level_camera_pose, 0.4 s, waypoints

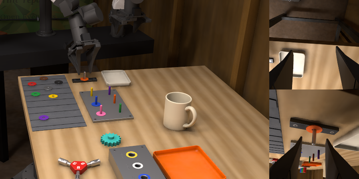R -139 635 1502, 30 79 -53, 87 0 49, 41. L -1 530 1681, 1 100 0, 88 -1 47, 75. Camera 1493, 3 42 91, 100 -7 0
R465659625530579447587500549041 L500633670501600500588499547075

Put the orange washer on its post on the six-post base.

R465663625530579447587500549041
